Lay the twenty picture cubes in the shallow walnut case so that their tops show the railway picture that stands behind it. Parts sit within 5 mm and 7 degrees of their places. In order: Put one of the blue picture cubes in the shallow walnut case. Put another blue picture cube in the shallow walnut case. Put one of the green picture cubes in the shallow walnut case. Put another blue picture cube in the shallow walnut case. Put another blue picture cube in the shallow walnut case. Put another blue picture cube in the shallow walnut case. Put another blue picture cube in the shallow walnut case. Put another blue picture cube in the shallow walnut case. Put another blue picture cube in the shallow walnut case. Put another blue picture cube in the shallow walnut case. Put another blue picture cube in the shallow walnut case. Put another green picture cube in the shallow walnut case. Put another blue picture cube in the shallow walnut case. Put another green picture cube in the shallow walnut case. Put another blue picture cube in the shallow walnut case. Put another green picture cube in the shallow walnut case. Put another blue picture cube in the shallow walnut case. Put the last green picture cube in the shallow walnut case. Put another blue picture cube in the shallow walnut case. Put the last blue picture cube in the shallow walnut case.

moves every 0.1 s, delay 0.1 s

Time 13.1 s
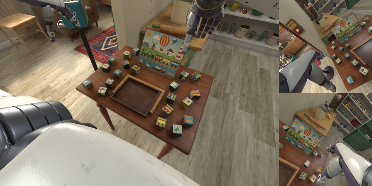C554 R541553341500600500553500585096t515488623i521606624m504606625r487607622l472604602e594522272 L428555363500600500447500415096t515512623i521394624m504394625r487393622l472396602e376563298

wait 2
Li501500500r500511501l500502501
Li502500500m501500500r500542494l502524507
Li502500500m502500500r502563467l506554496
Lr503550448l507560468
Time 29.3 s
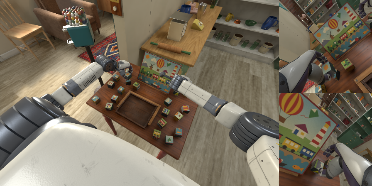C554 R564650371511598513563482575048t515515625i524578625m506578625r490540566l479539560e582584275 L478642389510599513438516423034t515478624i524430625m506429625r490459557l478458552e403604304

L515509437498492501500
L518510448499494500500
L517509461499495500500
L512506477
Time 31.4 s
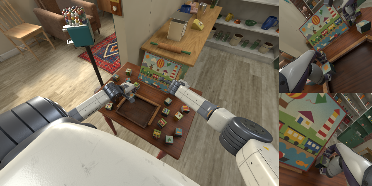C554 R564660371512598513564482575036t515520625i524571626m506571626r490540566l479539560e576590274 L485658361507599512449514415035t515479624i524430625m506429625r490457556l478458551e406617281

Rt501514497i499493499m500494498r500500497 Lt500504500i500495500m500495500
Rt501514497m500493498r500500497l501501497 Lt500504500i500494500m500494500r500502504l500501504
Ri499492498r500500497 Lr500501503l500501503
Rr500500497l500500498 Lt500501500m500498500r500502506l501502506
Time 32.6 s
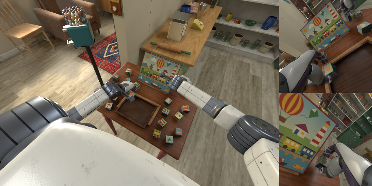C554 R563648369512598514564482575034t515522624i524571625m506571625r490541557l479541552e582587273 L485655361507599512449514415047t515484625i524422625m506422625r490459565l478460559e405616282

R465489451500493500500r500502499e524503484 L502489507499514501500l500501501
R455489449499487500500e520504485 L504494512498523501500
R448491452499482500500e514503489 L505496515498530502500
R443494461498475500500e508501494 L505496517498534502500e488459549
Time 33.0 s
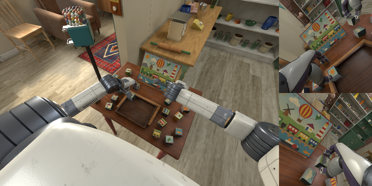C554 R554644356511598515559482579034t515522624i524571625m506571625r490543556l478542551e591587268 L486650363508599511439513422047t515484625i524422625m506422625r490460566l479461560e400610291

R440496469498470501500e503498499 L505496518498535502500e498466545
R441497479498466501500e499495503 L505496519498535502500e509478539
R443499488499464501500e496493507 L505498519498536502500e520491534
R446501496499464500500e493490510 L506499518499536502500
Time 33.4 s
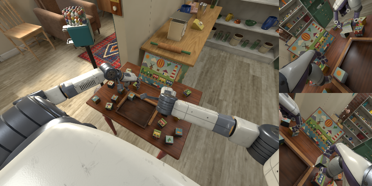C554 R530642341505599516525483595034t516522624i524571625m506571625r490543556l478542551e593587266 L488648369507600504409508459047t515484625i524422625m506422625r490460566l479461560e399597308

R449503501499464500500e490488513 L507500517499536502500
R450504506499464500500e487485516 L507501517500536503500
R453504509499464501500e484481519 L507502517500536503500
R454504512499464501500e479482520 L507503517501535503500
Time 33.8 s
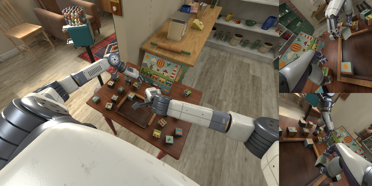C554 R510643340498599515479485597034t516522624i524571625m506571625r490543556l478542551e589583271 L490648376505600500400505506047t515484625i524422625m506422625r490460566l479461560e411597320

R456505515499464501500e473490518 L507504516501534503500
R461505516500468501500e471496515 L505504512501527502500
R465504516500471501500e469499513 L504503509501520502500
R469503515501474500500e467502511 L502502506501513502500
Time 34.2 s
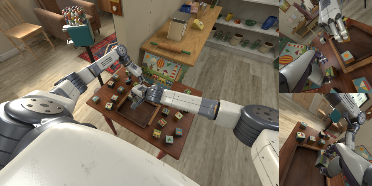C554 R493645345492599511439486578034t516522624i524571625m506571625r490543556l478542551e580578278 L493649382501600499412502547047t515484625i524422625m506422625r490460566l479461560e427596330

R473502514501478500500e467509507 L501501504501508501500
R479502511501483501500e472514502 L500501502500504500500
R487502507500489501500e480515499 L500501501500502500500
R493501503500493501500e489511498
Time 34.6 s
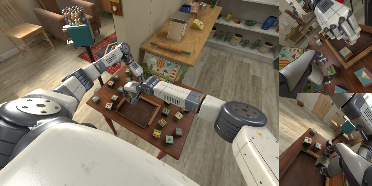C554 R483646350489599508419486556034t516522624i524571625m506571625r490543556l478542551e568580281 L493650384500600500419500558047t515484625i524422625m506422625r490460566l479461560e433595333

Re496506499
R499500501501499500500
R500500500 L500500500
R500500500
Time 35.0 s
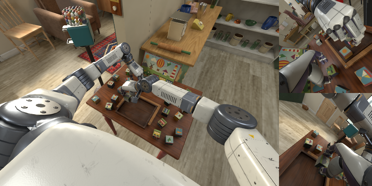C554 R481646351488599507415486551034t516522624i524571625m506571625r490543556l478542551e565583281 L493650384500600500419500559047t515484625i524422625m506422625r490460566l479461560e433594333

hold
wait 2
R500499500 L500499500
Re502503501 Le498506501
Re504506503 Le496511502
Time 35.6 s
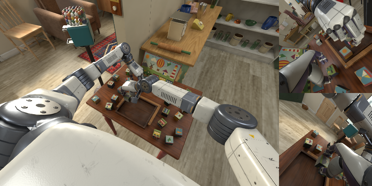C554 R481646351488599508415485551034t516522624i524571625m506571625r490543556l478542551e565583281 L493650384500600500419500559047t515484625i524422625m506422625r490460566l479461560e433594333

Re506509503 Le495515502
Re506509504 Le495514503
Re505509503 Le496514502
Re504508503 Le497513502
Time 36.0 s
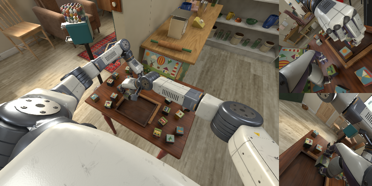C554 R481640351488599508415485551034t516522624i524571625m506571625r490543556l478542551e567579282 L493644384500600500419500559047t515484625i524422625m506422625r490460566l479461560e432593334

R500500500e503506502 L500501500e498510502
Re502504502 Le499507501
hold
hold
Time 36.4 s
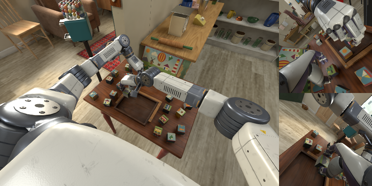C554 R481634351488599508415485551034t516522624i524571625m506571625r490543556l478542551e569576283 L493638384500600500419500559047t515484625i524422625m506422625r490460566l479461560e431591335

hold
R500509500e497511497 L500500499
R501517501499499500500e493521494
R501522502
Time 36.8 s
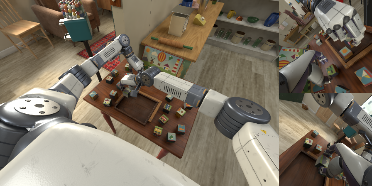C554 R481634351488599508415485551034t516522624i524571625m506571625r490543556l478542551e568577282 L493638384500600500419500559047t515484625i524422625m506422625r490460566l479461560e431591335

R501519504
R500518503
R499517503
R498514503
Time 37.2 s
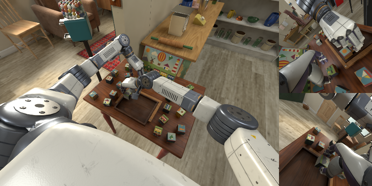C554 R481642352488599507415486551034t516522624i524571625m506571625r490543556l478542551e565583280 L493638384500600500419500559047t515484625i524422625m506422625r490460566l479461560e431591335

R498509503t501510498i499494499m500495499 L500501500
R499505502t500504500i500498500m500498500 L500508500
Rt500499500i500501500m500501500 L500515500
Rt500497500i500504500m500504500 L500520500
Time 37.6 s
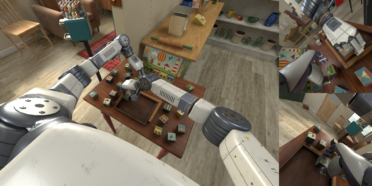C554 R481646353488599507415486551035t516521624i524571625m506571625r490543556l478542551e562586280 L493638384500600500419500559047t515484625i524422625m506422625r490460566l479461560e431591334

R500500501t500496500i500506500m500506500 L500519500t500495500i500505500m500505500
R500495501t499495500i500506500m500505500r500498504l500499504 L500515500
R500488500t500497500r500499503l500499503 L500510500t500495500i500505500m500505500
R500480500t500499500i500501500r500498506l501498506 L500505500t500495500i500504500m500505500
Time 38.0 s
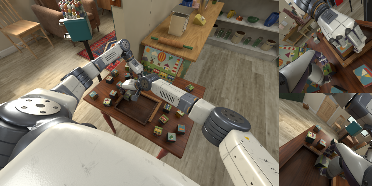C554 R481646353488599507415486551045t515517624i524576626m506576625r490542557l478541552e562586280 L493645383500600500419500559040t515481625i524426625m506426625r490460566l479461560e432594333

R501476499500501500500m500501500r500499504l500499503 Lt500496500i500504500m500505500
R508480500500506499500r500500504l500500503 L500501500t500498499i499500500m500501500
R516487499500513499500r500500502l500500502e521493498 L500500500t500492498i499502499m500502499r500500498l500499498
R527492499499522498500r500500502e528499492 L500496500t501487497i499505499m500505498r500500497l501500497
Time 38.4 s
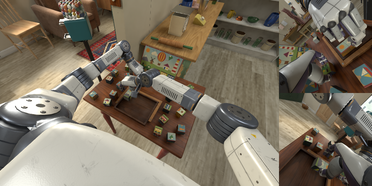C554 R481638353488599507416486553047t515516624i524578625m507578625r490541563l478540557e566582281 L493646384500600500419500559035t515479625i524429625m506429626r490460566l479461560e433594334

R536491498498529499500r500500502e531503489 L500488500t501486497i499506499m500506498r500500497l501500497
R541491498498534499500r500500502l501500501 L501474500i499507499m500507498r500500497l501499497
R541491498498535499500r500499501 L500464499r500500497l501500497
R541493498498535498500 L497468494500505500500i500507499r500500497l500500498
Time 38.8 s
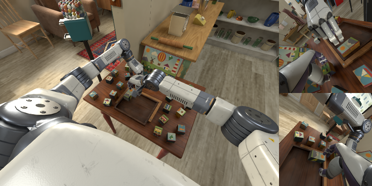C554 R494634352493599509438489578047t515516624i524578626m507578625r490541565l478539559e577582277 L493643383500600500419500559034t515477624i523429625m506429625r490460563l479461556e432593334

R542495498497535498500 L493480487500512501500r500500497l500500498
R542498499497534499500 L490488477500521500500
R542500499497535499500e508506493 L488489471499528500500r500499497l500499498
R542501499497534500500e505504495 L486489467499531500500e487491501
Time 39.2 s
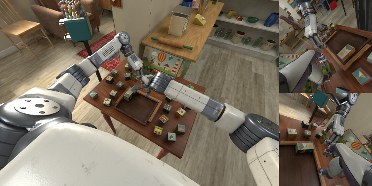C554 R510632351498600508479492597047t515516624i524578626m507578625r490540566l479540559e583585273 L491633379500600501428499569033t515477624i524429625m507429625r490460559l479460554e429590334

R541503498497535500500e504502497 L485490466499532501500e483482503
R542505498497534500500e503500498 L484492466500532501500m499507498r499499499l500499499e480475505
R542507498497535500500e501501499 L485495465499532500500e481473505
R543508499497534500500e499504498 L485498466499532500500e484476504
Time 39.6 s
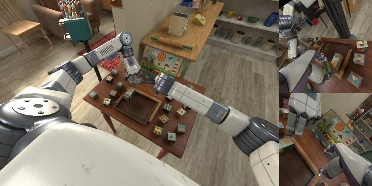C554 R526633351500600505524495597047t515516624i524578626m507578625r490540566l479540559e585587271 L486629366499600501462499592033t515477624i524429625m506429625r490459557l479459552e423585335

R541510498497533501500e497506498 L485500466499532500500r500498499l500499499e487480503
R534509498497528501500 L485502466499532500500e489482502
R526508499498521501500 L485504465499532500500e490485501
R516505500499513500500 L485506465499532500500e491487500
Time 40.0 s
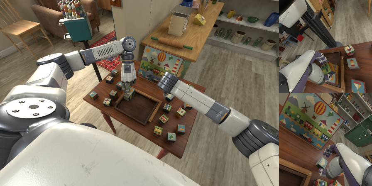C554 R540636350500600502559498581047t515516624i524578626m507578625r490540566l479540559e585588270 L481629355500600501498499600033t515477624i524429625m506429625r490458556l478458551e417576336

R508503500499507500500 L485508467499531500500e494490500
L488508472499526501500e496493500
L491507479499519501500e498499499
L495504487500512500500
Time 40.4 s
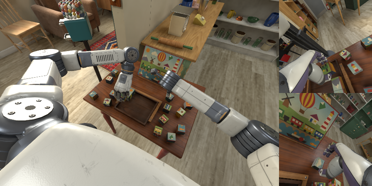C554 R546637350500600500571500570047t515516624i524578626m507578625r490540566l479540559e585589270 L474632341500600500542500591033t515477624i524429625m506429625r490457556l478458551e414572336

L497503494500506500500
L499501498
hold
L500500500
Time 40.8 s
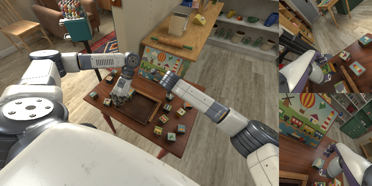C554 R546638350500600500571500570047t515516624i524578626m507578625r490540566l479540559e584589270 L473633338500600500552500586033t515477624i524429625m506429625r490457556l478458551e414573336

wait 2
L500509500
L500517500
L500521499
L500519500
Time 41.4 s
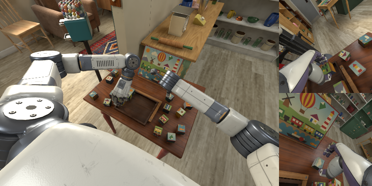C554 R546638350500600500571500570047t515516624i524578626m507578625r490540566l479540559e584589270 L473636337500600500551500586033t515477624i524429625m506429625r490457556l478458551e414574336

L499518500
R501502499 L498517501
R500508499 L497513501
R500515499 L498509502t500490498i499505499m500505498
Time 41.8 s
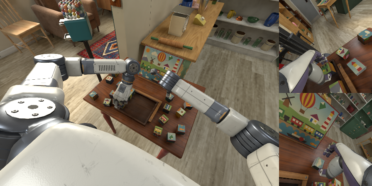C554 R546638350500600500571500570047t515516624i524578626m507578625r490540566l479540559e584589270 L473643337500600500551500586033t515477624i524429625m506429625r490457556l478458551e415576335

R500519500 L499505501t500497500i500502500m500502500
R500519500t500505500i500495500m500495500 Lt500501500i500499500m500499500
R500515500 Lt500503500i500497500m500497500
R499511500t500505500i500494500m500495500 L499500500501500499500t500505500i500495500m500495500
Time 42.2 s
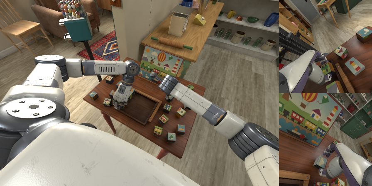C554 R546644350500600500571500570045t515517624i524576626m506577625r490540566l479540559e583592269 L472645338500600500551500586035t515479624i524428625m506428625r490457556l478458551e415577335

R500505500t500504500i500495500m500495500 L498498498508500494500t500505500i500494500m500494500r500502503l500502503
R500503500t500504500m500495500 L497496497517500490500i500496500m500496500r500503504l500501503
Rt500503500i499498500m500499500 L497494496523500486500r500501505l501502505
R500500499t500508498i499496499m500498499r500501498l500500499 L498494497523500486500r500501503l501501503
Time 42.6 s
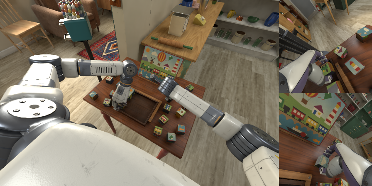C554 R546647349500600500571500570036t515521625i524571626m507571625r490540566l479540559e583593268 L472645338506599510551489585047t515484624i524422625m506422625r490459558l478459553e410575333

R500495500t501514497i499494498m500496498r500500497l500500497 L502496503515501491500l501502503
R500488500i499493498m499494498r500500497 L507498510r500500502l501501503
R500474501t501514497i499491498m499493498r500500497l501500498 L510500515501500499500r500500502
R500465501500498499500r500500497l501501498e508484506 L509500514r500500502
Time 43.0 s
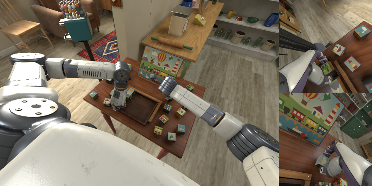C554 R546645350500600500571500570034t515522624i524571625m506571625r490540563l479540557e583593269 L473643340518593531549464580048t515484624i524422625m506422625r490460562l479461557e403571329

R494469501500493499500r500500497l500501498 L506500511r500500502l500500501
R488481500500487500500r500500497l500500498 L504499507r500500502l500500501
R480490500500478500500i499492499r500501497l500500498 L502496503r500500502
R475490501500471500500 L500491500499500501500
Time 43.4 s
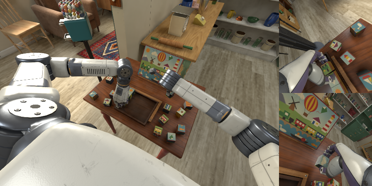C554 R544634350500600500565500576034t515522624i524570625m506571625r490540560l479540554e586588271 L475643344519593531548464580048t515484624i524422625m506422625r490460565l479461559e406572331

R471490500500467500500r500501498l500501498e509490501 L498484498495500503500
R470491500500466500500e508490501 L498480499490499506500
R470493500500466500500e506490502 L499484504491494505500
R470494501500466501500r499501499l500501499e504491502 L499490510494488503500
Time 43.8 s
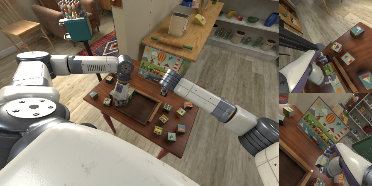C554 R533631350501600500530500595034t515522624i523570626m506571625r491541557l479541552e589585271 L475638344515596525549470582048t515484624i524422625m506422625r490460566l479461559e407571332

R470497501499467501500 L497494515496480502500
R470498501500466501500 L496494519495473502500
R470499500500466501500 L495495522495469501500
R470500501500466501500 L495496524495468501500
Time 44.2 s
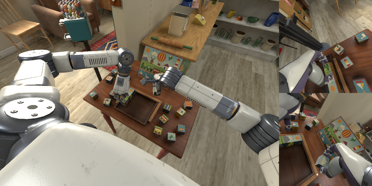C554 R522629350501600500486500599034t515522624i523570626m506571625r490542556l478542551e589581272 L474635348506598520529479593048t515484624i524422625m506422625r490460566l479461559e408571333

R470502501500467500500 L494497524495469500500e497494500
R470504501500466500500 L494498524494468500500
R470506500500467500500 L494500524495469499500
R471507500500467501500 L494502524495468499500
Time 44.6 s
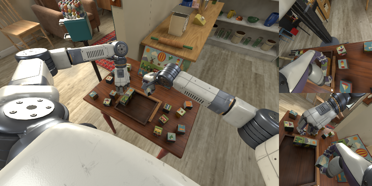C554 R510630350501600500445501583034t515522624i523570626m506571625r490542556l478542551e585579275 L471633357498599514489486598048t515484624i524422625m506422625r490460566l479461559e407569333

R475507500500472501500 L493504524495469498500
R482506501500479501500 L493505524496469497500
R489504501500487500500 L494506523496469497500
R495502500501493500500 L494507522497469497500
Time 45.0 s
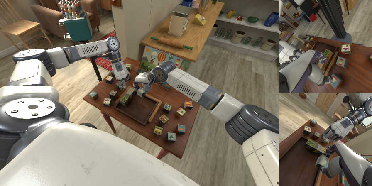C554 R501632350500600500418500558034t515522624i523570626m506571625r490542556l478542551e577580278 L469634366496600505450494586048t515484624i524422625m506422625r490460566l479461559e405569331

R498500500 L495506519497474497500
L495505515498481497500
R500500500 L497503509499488498500
L498502504500494499500
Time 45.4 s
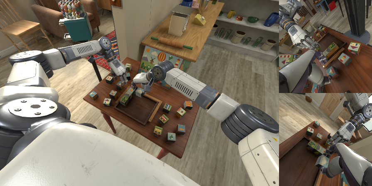C554 R499633351500600500415500552034t515522624i523570626m506571625r490542556l478542551e575580279 L467637373499600500423499563048t515484624i524422625m506422625r490460566l479461559e403570330

L500501501
hold
L501501500500500500500
hold
